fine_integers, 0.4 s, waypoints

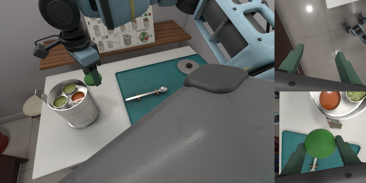R 480 -104 259, -1 0 -100, 100 9 -1, 58. L 368 339 318, 0 0 -100, -74 -67 0, 62. Base. Head -39 54. Camera 159 -46 567, 46 -37 -81, -63 -78 0
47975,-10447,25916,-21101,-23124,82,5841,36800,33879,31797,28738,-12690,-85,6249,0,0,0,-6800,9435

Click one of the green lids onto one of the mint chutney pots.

53444,3343,25727,-21348,-22928,-45,4635,36790,33880,31785,28728,-12687,-80,6249,-6,-22,-4,-6794,9434
